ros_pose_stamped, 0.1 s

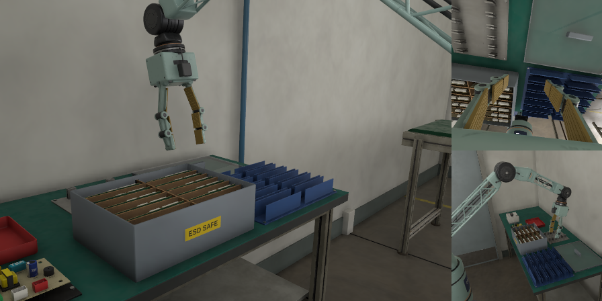R 884 51 914, -27 -1 -96, 3 -100 0, 100. Base. Camera 23 759 1160, 68 -69 -24, -71 -71 2
pose: {position: {x: 0.8842, y: 0.0508, z: 0.9141}, orientation: {x: 0.991, y: 0.014, z: -0.135, w: 0.002}}
gripper: {position: 0.1004}
base: {forward: 0.0000, left: 0.0000, turn_left: 0.000}

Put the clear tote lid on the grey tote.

pose: {position: {x: 0.9147, y: 0.0122, z: 0.9129}, orientation: {x: 0.999, y: 0.009, z: -0.041, w: 0.005}}
base: {forward: -0.0002, left: 0.0000, turn_left: 0.000}
